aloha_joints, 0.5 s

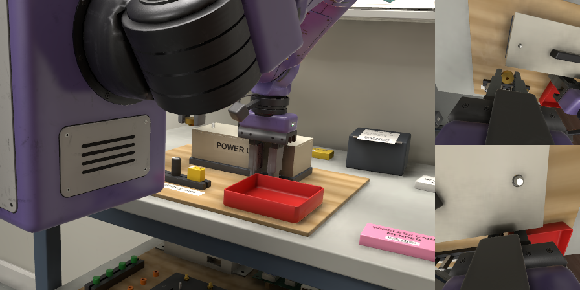R joints 121 12 44 93 -36 -65 68, 504 -62 22, 0 0 -100, 11 -99 0, 25. L joints 138 16 36 98 -22 -69 70, 502 114 109, 0 0 -100, 11 -99 0, 27. Torso joints 680. Base. Camera -258 -519 288, 78 58 -23, 61 -79 5
[2.411, 0.281, 0.634, 1.718, -0.385, -1.212, 1.229, 0.28, 2.116, 0.206, 0.761, 1.618, -0.633, -1.136, 1.180, 0.27, 0.680, 0.000, 0.000, 0.000]

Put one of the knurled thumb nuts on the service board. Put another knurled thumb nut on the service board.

[2.308, 0.247, 0.575, 1.793, -0.542, -0.994, 1.238, 0.23, 2.118, 0.207, 0.760, 1.622, -0.635, -1.134, 1.182, 0.23, 0.680, 0.000, 0.000, 0.000]
